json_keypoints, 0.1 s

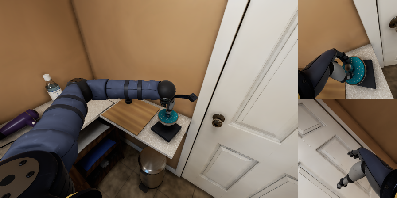R 518 -396 474, 98 22 2, 21 -96 18, 96, tips 15 -12 123, 21 106 124, 4 106 125, -13 107 122, -28 104 102. L 574 218 150, 0 -1 -100, -95 -30 1, 31, tips 15 -24 124, 24 -70 125, 6 -70 125, -10 -40 66, -22 -39 59. Base. Head 33 38. Camera 122 48 597, 66 43 -61, 55 -84 0
{"right": {"points": [401.4, -422.8, 471.5, 506.0, -340.6, 463.5, 530.8, -452.1, 483.9], "thumb": [15.0, -12.0, 123.1], "index": [21.1, 105.7, 124.2], "middle": [4.0, 106.3, 125.3], "ring": [-12.5, 106.7, 121.6], "little": [-28.1, 104.4, 102.2]}, "left": {"points": [574.6, 218.6, 269.6, 549.6, 209.8, 149.8, 598.5, 225.4, 149.4], "thumb": [15.4, -23.6, 124.4], "index": [23.7, -69.9, 125.2], "middle": [6.1, -70.0, 124.8], "ring": [-9.8, -39.9, 66.1], "little": [-21.8, -39.5, 58.8]}, "base": [0.0, 0.0, 0.000], "head": [0.578, 0.659]}

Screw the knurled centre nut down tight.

{"right": {"points": [401.8, -423.4, 471.2, 506.4, -341.2, 463.2, 531.2, -452.6, 483.6]}, "left": {"points": [575.7, 217.9, 269.5, 557.1, 199.0, 149.7, 592.5, 236.0, 149.3], "thumb": [15.3, -24.6, 124.4], "index": [23.8, -69.1, 125.1], "middle": [6.1, -69.6, 124.8], "ring": [-9.8, -39.9, 66.2], "little": [-21.2, -39.5, 59.3]}, "base": [-0.1, 0.0, 0.000]}
